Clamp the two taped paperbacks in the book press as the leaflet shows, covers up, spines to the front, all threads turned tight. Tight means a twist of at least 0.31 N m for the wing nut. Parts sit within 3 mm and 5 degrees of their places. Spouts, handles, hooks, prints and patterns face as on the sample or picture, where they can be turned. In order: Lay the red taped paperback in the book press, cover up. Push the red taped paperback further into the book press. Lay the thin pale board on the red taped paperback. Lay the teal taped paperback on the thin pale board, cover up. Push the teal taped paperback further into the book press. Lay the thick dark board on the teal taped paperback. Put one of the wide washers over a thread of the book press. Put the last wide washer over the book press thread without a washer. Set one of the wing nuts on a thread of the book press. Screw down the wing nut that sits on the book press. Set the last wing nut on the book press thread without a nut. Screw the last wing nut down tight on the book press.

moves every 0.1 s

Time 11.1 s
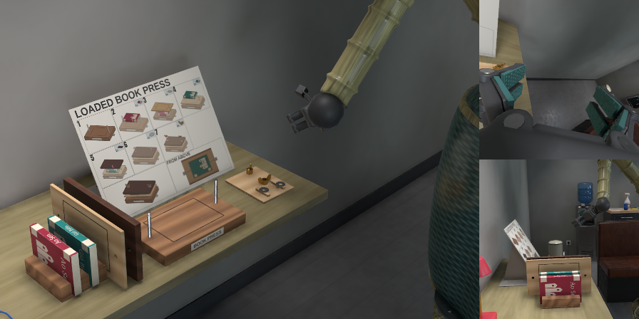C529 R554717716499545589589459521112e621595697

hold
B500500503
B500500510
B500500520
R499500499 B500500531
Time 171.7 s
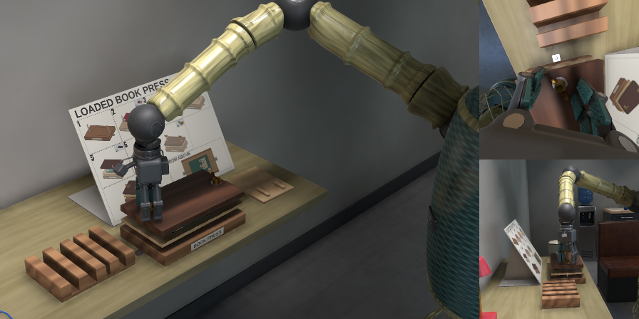C529 R449750647499600501465499594061e537643713

R500500500500477500500
hold
hold
R501499499500501500460
R500500500500500500460
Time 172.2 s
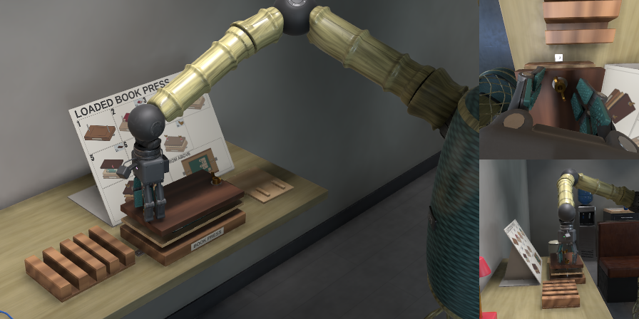C529 R449750647499600500454499589060e537647717

R500500500500500500460
R500500499500500500460
R501500499500500500479
hold
hold
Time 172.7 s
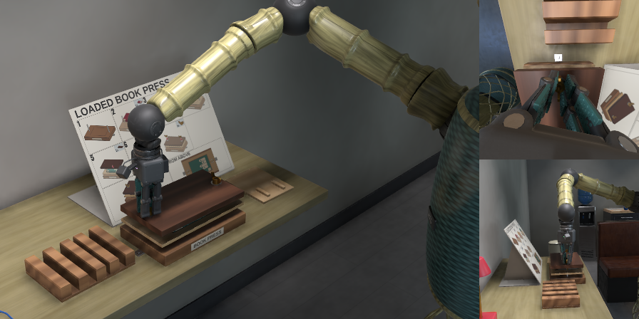C529 R449750647499600500453499589015e537647717

hold
R501500499500523500500e500496497
R501500499499545500500
R501500499499552500500
R501500499500552500500e500487490
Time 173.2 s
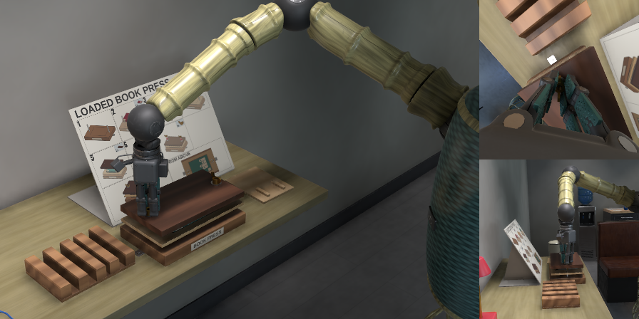C529 R449750647499600501515500599015e537643714

R501500499500552500500
R501500499500553500500
R501500499500553500500e501484487
R501500499500554501500
R501500499500555501500
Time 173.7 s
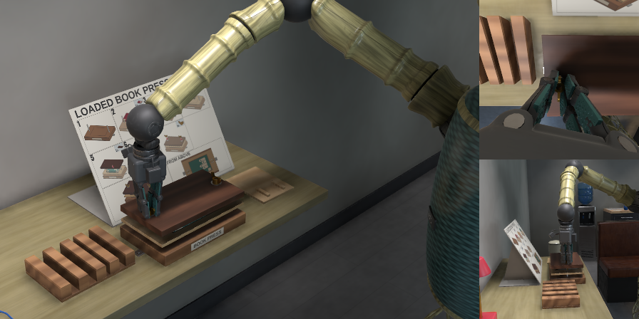C529 R449750647500600500587500549015e537635706

R501499499500555501500e501482482
R501499499500555501500
R501499499500555501500
R501499499501554500500e501481475
R501499499501554500500
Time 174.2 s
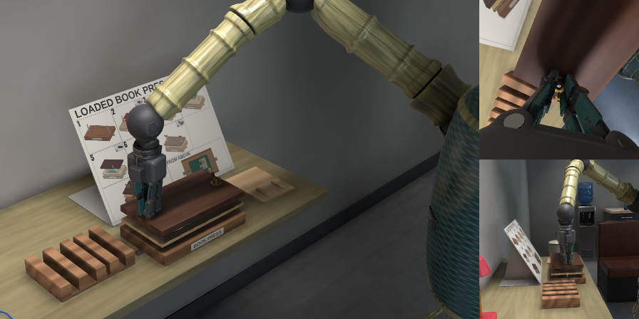C529 R449751647500600500580500440015e537626695

R501499499501555500500
R501499499501555500500
R501499499501555500500e502484468
R501499499501554500500
R501499499501554500500
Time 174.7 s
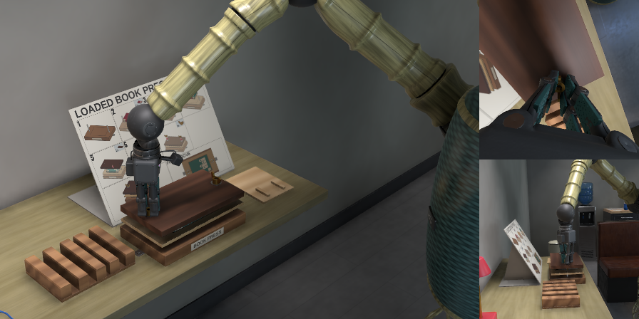C529 R449751647500600499489499401015e537617678

R501499499501555500500
R501498499501555500500e501490463
R501498499500555500500
R501498500500555500500
R501498499501555500500
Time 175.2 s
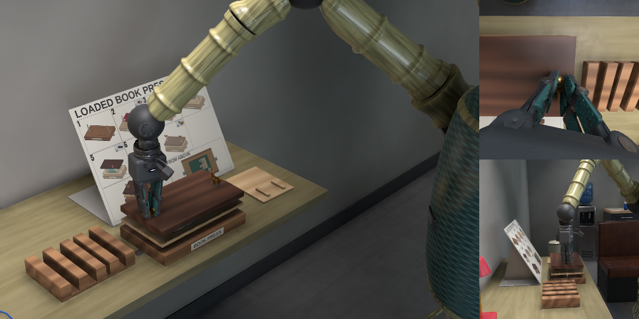C529 R449751647499600499408499461015e537612659

R500498499501554500500
R500498499500554500500
R500498500500555500500e502501462
R500497500500554500500
R500497500500538500500
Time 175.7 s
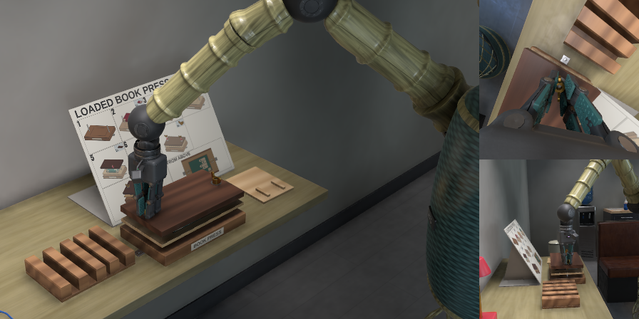C529 R449751647499600500417499556015e538612637

R500497499500516499500
hold
hold
R501499500500500500500
hold
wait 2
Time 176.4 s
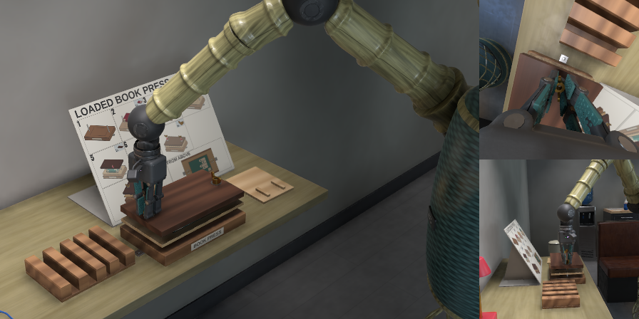C529 R449751647499600500422500562015e537612634

R500499499500500500540
R500498499500500500540
R500497499500500500540
R501499500500500500525
hold
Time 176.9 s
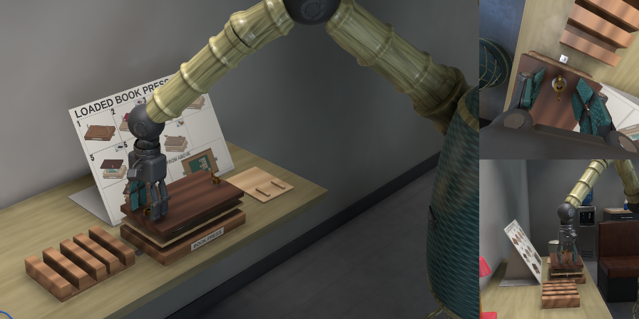C529 R449751647499600500422500562061e538612634

hold
R500500500500496500500
R500500500500477500500
R500500500501456499500
R500500500501447499500
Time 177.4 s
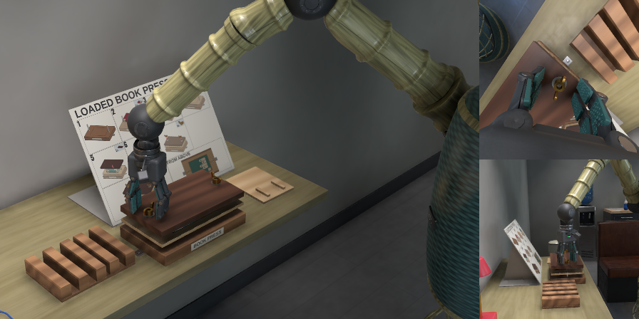C529 R449751647500600500402500521061e538611640

R500500500500446500500
R500500499499446500500e499500543
R501500500500446500500
R501500500500446500500
R500500499500446499500
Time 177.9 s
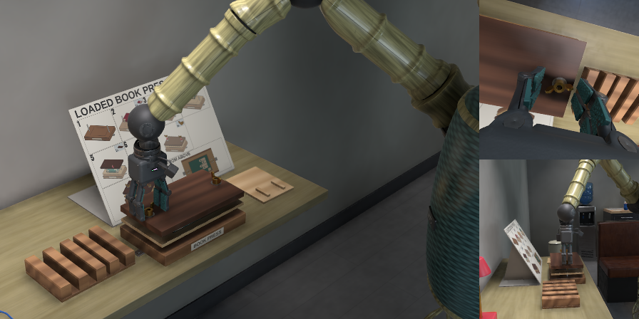C529 R449751647500600500433500426061e537612661

R500500499500446499500e498509540
R500500500500446500500
R500500501500446500500
R501500499500446500500
R501500499500446500500e499516536
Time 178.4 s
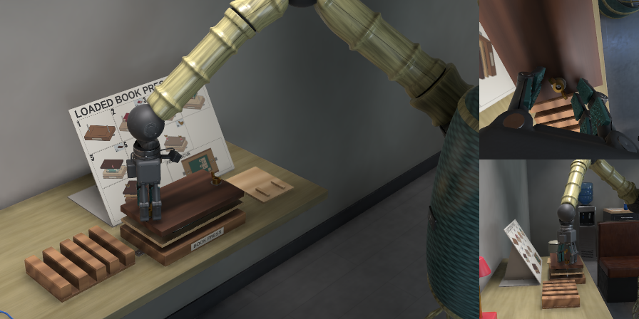C529 R449751647500600500520501402061e537617680

R500500500500446500500
R500500501500446499500
R500500499500446499500
R500500498500446500500e499519528
R500500499500446500500
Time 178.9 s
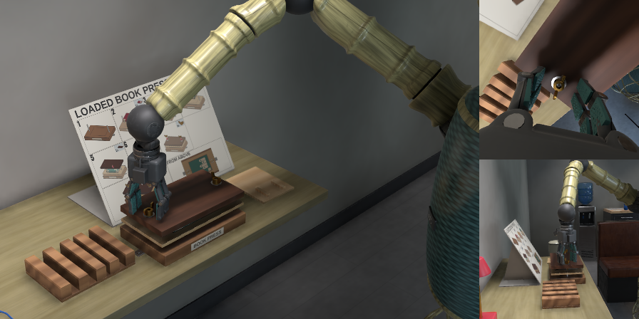C529 R449751647500600501598500478061e537627697

R501501501500446500500
R501500500500446499500
R500500499500446499500e499521521
R500500499499446500500
R500501500499446500500
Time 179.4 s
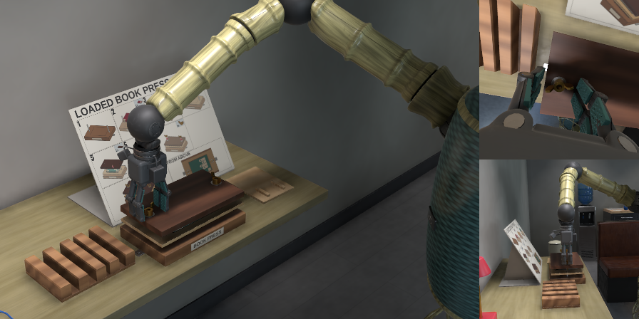C529 R449751647500600500568500574061e537638709

R500500499500447500500e500516514
R501500499500449500500
R501500499500449500500
R500500500500448500500e500516512
R500500499500448500500e499532520
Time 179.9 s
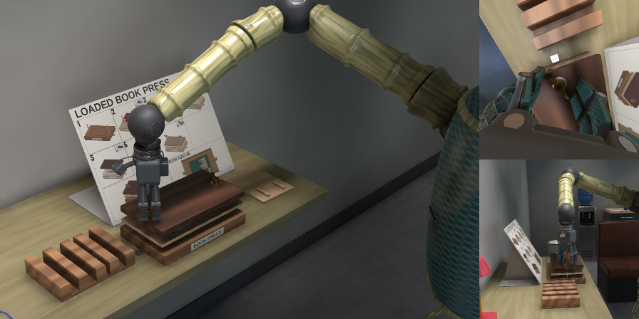C529 R449751647499600500475500597061e537646715

R500500499500464500500e499532519
R500500501500486500500
hold
R501499498500500500460
R500500499500500500460
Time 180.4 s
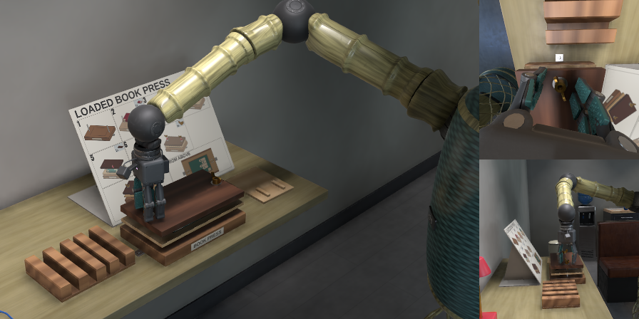C529 R449751647499600500453500589045e537654720

R500500500500500500460
R500500499500500500467
hold
hold
hold
hold
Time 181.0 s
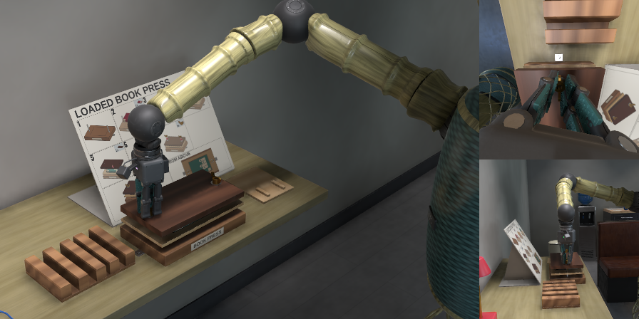C529 R449751647499600500453500588016e537654721

R500500499500523500500
R500500499500545500500e500478486
R500500499500552500500
R500500499500553500500
R500500499500553500500e500483488
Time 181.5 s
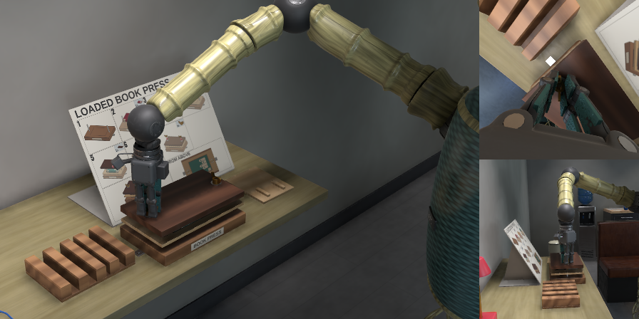C529 R449751647500600500534500594016e537645715

R500500499501552500500
R500500499501552500500e500485488
R501500499501553500500
R501500500501554500500
R501500500501554500500e501483483
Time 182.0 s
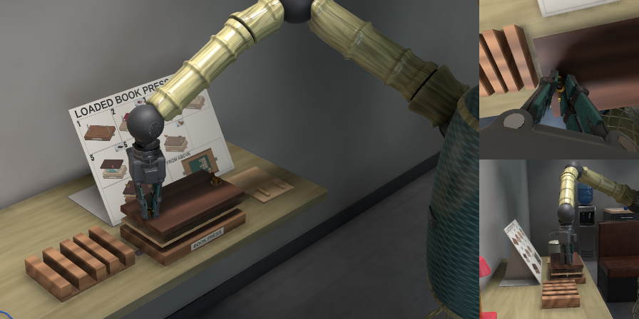C529 R449751647500600500597500522016e537636708

R501500499501555500500
R501500500501556500500
R501500499501556500500e500481478
R501499499501556500500
R502499500500556500500
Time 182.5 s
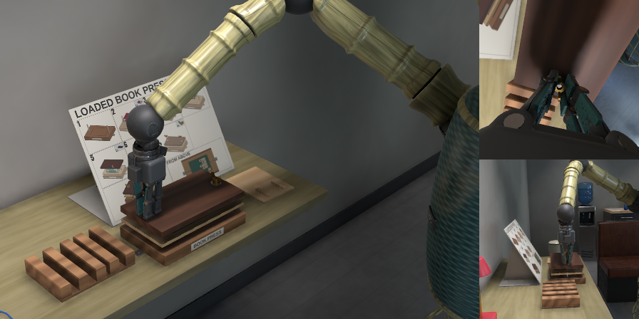C529 R449751647500600500568500427016e537627697

R502499499501555500500e501481472
R502499499501555500500
R502499499500555500500
R502499499500555500500
R502499499500555500500e502486466
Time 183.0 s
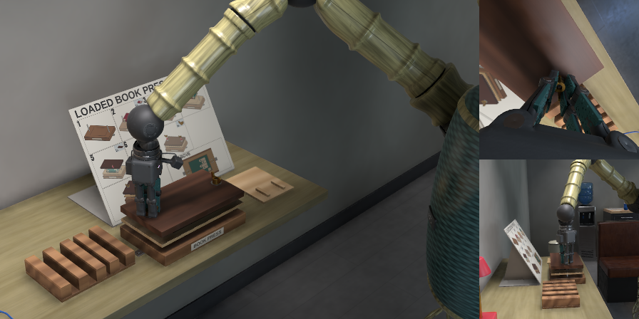C529 R449751647500600500470500405016e537618680

R501499499500555500500
R501499499500555500500
R501498499500555500500e501490463
R501498499500555500500
R501498499500555500500e502494462
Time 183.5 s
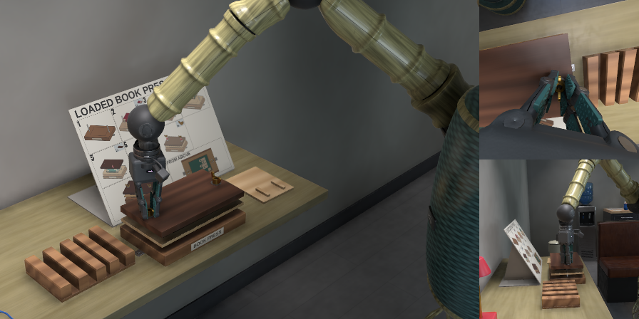C529 R449751647500600499403500478016e537612661

R501498499500556500500
R500498499500555500500
R500498499500555500500e502499462
R500498499501541500500
R500497499501518500500
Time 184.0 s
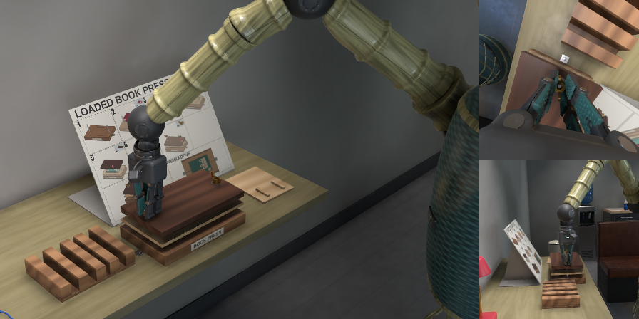C529 R449752647500600500421500561016e537612642

hold
hold
R500497499500524500500
R500497499500547500500e502504468
R500497499500554500500
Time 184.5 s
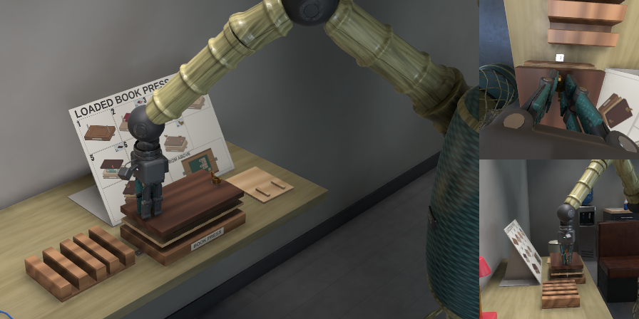C529 R449752647500600500456500590016e537613634

R500497499500551500540
R500497499501532500540
R500498500501512500539
hold
R500501501500496500500
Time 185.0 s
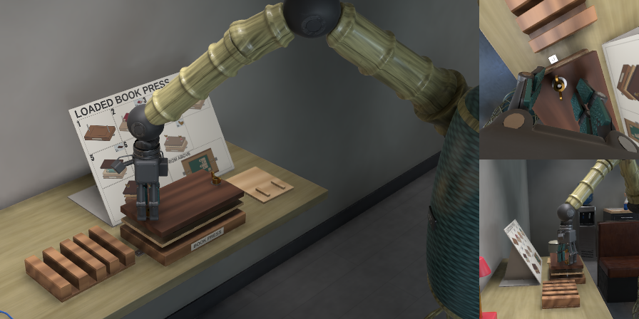C529 R449751647500600500493500600060e538615623

R501500500500476500500e499494519
R501500499500456500500
R501500500500447500500
R500501501500446500500e498494540
R500500500500446499500
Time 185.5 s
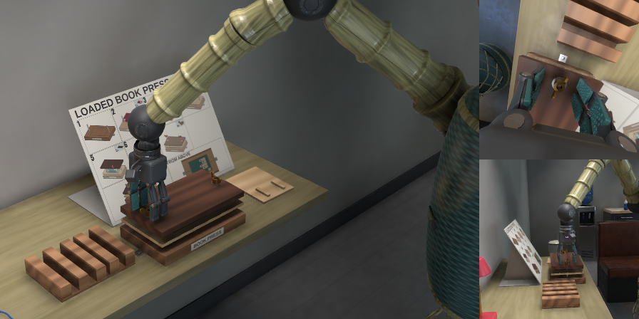C529 R449751647499600500426499567060e537612639

R501500500500446499500
R501500500500446500500
R500500499500446500500e499502541
R500500499500446500500
R500500500500446499500
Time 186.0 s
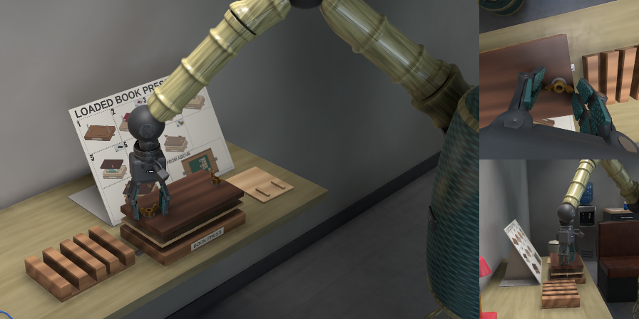C529 R449751647500600500409500460060e537612660

R500500500500446499500
R500500499500446500500e499510539
R501500500500446500500
R501500501500446500500
R500500499500446499500
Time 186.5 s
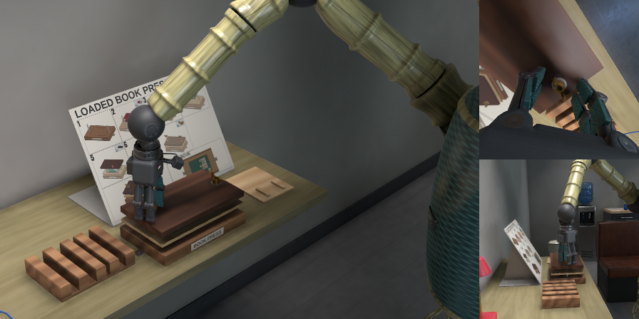C529 R449751647500600501489500401060e537617680

R500500499500446499500e498517534
R500500500500446500500
R501501500499446500500
R501500499499446500500e499519528
R500500499500446500500
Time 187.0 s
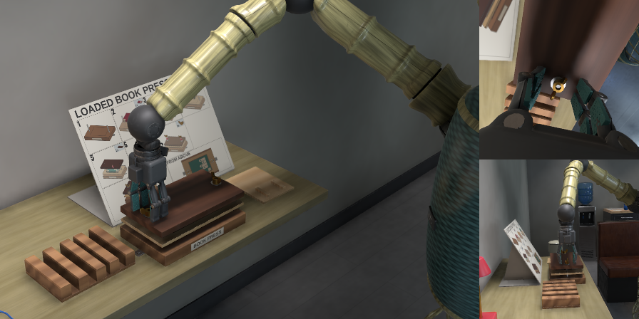C529 R449751647500600500581500441060e537627697

R500500500500446500500e499519523
R500500500500446500500
R500501500500446500500e499520520
R500500499500446500500
R501500499500446500500e499518517
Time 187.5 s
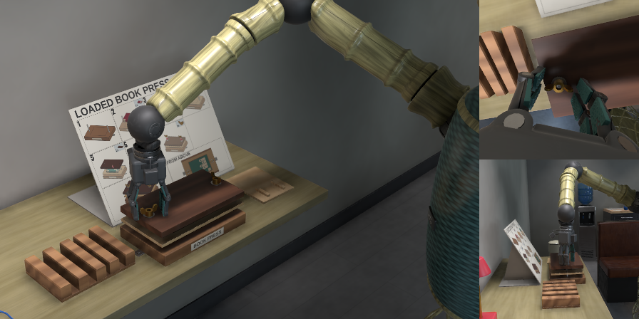C529 R449751647500600500592500540060e537637708

R501499499500448500500
R500500500500449500500e499517513
R500500499500448500500
R501501500500448500500e500515511
R500500500500449500500
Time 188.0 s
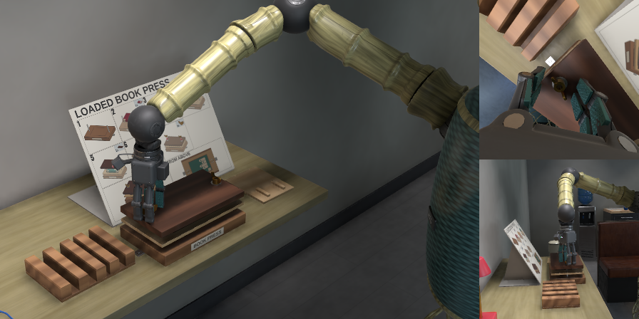C529 R449751647499600500516500599060e537646715

R500500500500464500500e499511506
R500499499500485500500
hold
R501499499500501500460
R500500499500501500460
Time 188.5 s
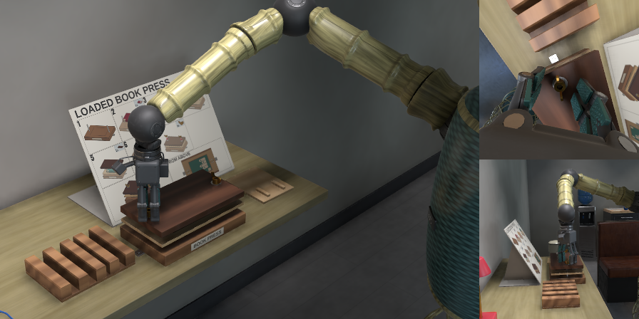C529 R449751647499600500493500600060e537648717

R500500500500500500460
hold
hold
hold
R500500499500500500460
R500500499500500500471
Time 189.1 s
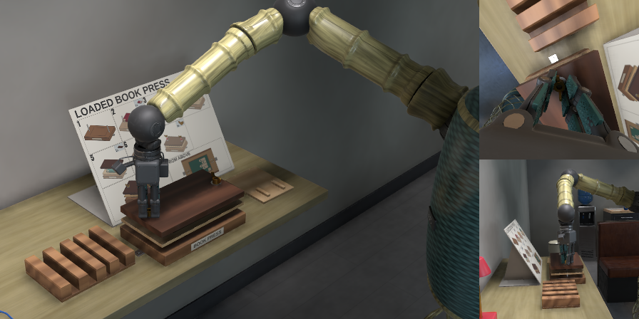C529 R449751647499600500493500600021e537648717

hold
hold
hold
hold
R500500499501523500500
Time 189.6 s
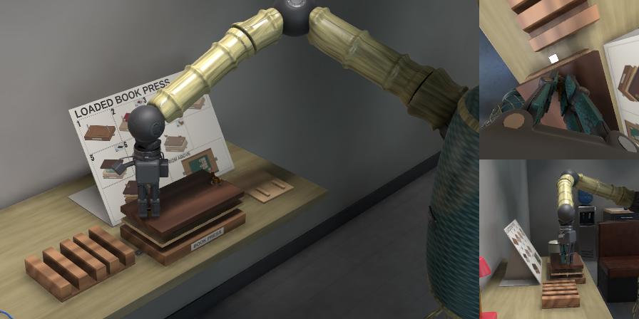C529 R449751647499600500497500600016e537648717

R500500499500545500500e499490492
R500500499500553500500
R500500500501553500500e500485488
R500500500501553500500
R500500500501553500500
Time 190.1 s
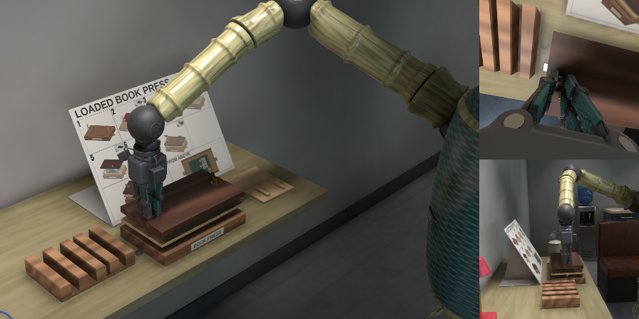C529 R449751647500600500575500566016e537641711

R501500500501554500500e500483485
R501500500501555500500
R501500500501556500500e500482482
R501499500501556500500
R501499500501556500500
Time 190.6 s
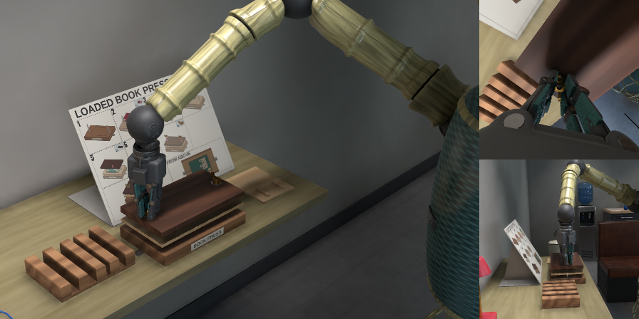C529 R449751647500600500591500460016e537632703

R502499500501556500500e501481476
R502499500500556500500
R502499500500556500500
R502499500501556500500
R502499500500556500500e501483469
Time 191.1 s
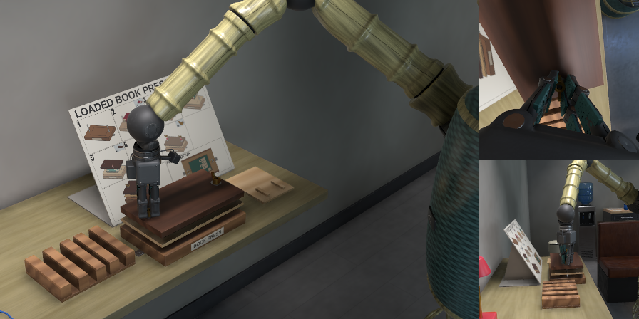C529 R448752647499600500521500402016e537622688

R502499499500556500500
R502499499500556499500e501485466
R502499499500556500500
R502499499500556500500e502488464
R502498499500556500500
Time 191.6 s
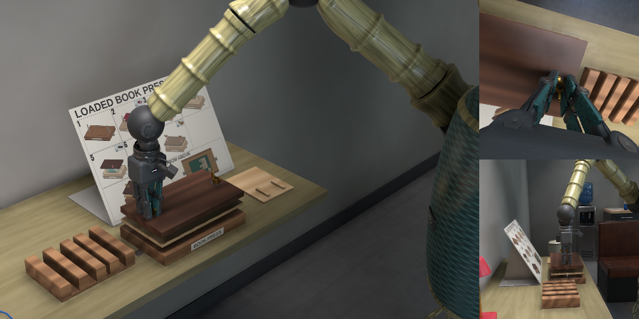C529 R449752647499600499420499441016e537614670

R502498499500557500500
R501498499500557500500e501493461
R501498499500556500500
R501498499500556500500
R501498499500556500500e502499460
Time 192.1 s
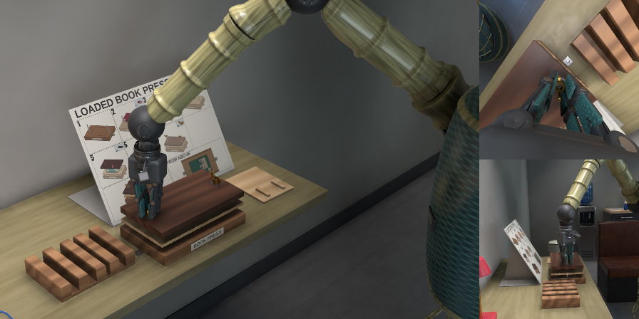C529 R449752647499600499408500540016e537611649

R500497499500540500500
R500497499500517500500
hold
hold
R500497499500510500500
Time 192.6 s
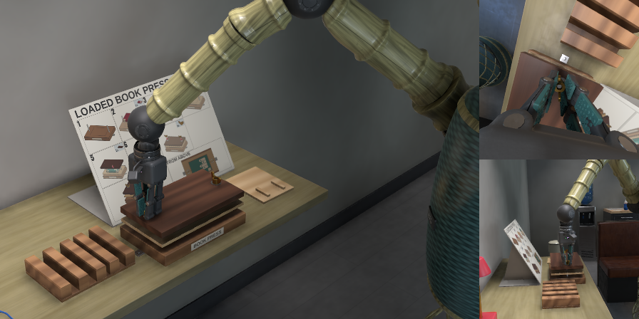C529 R449752647500600499421500562016e537612643

R500497499501518500500
R500497499501522500500
R500497499500521500500
R500497499501517501500
R501499500500498500500
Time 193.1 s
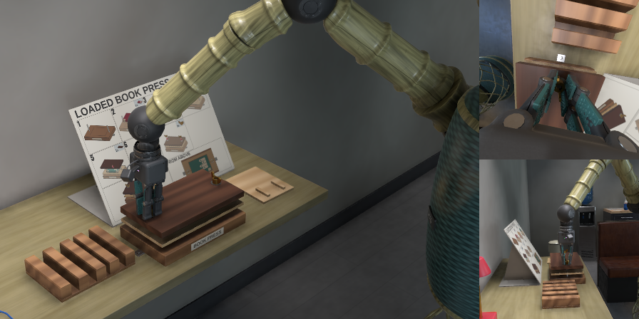C529 R449752647499600500436500577017e537612637

hold
hold
hold
hold
R501499500500503500525
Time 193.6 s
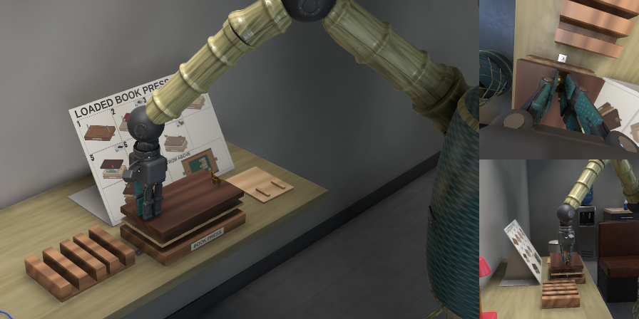C529 R449752647500600499432500573015e537612639

hold
hold
hold
hold
hold
hold
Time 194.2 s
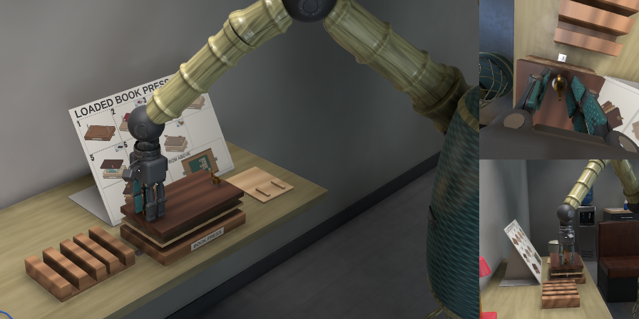C529 R449752647500600499434500575040e537612638

Re500500504
Re499499514
Re499498521
R500500500e499499524
Re499500525
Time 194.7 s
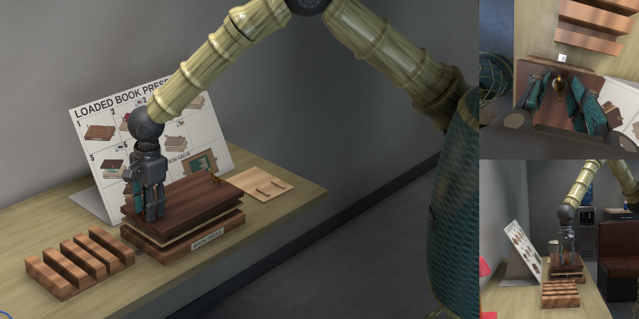C529 R449752647500600499434500575040e537612646

R500498500e500499523
R500489500e504494514
R501478499e509489505
R502467499e514482500
R504461496502500502500e520477493
